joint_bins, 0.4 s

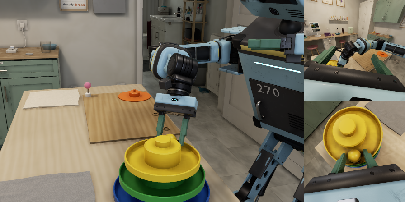R joints 116 21 -83 90 -111 69 36, 620 -8 118, 44 31 -85, 57 -82 0, 52. L joints 84 36 -20 143 -114 65 18, 413 74 369, 53 -85 -7, -84 -51 -19, 110. Torso joints 382. Base. Camera 1109 558 493, -57 -75 -33, -80 60 2

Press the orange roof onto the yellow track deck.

137 144 136 148 137 141 131 120 129 128 127 128 127 128 128 255 128 128 128 128
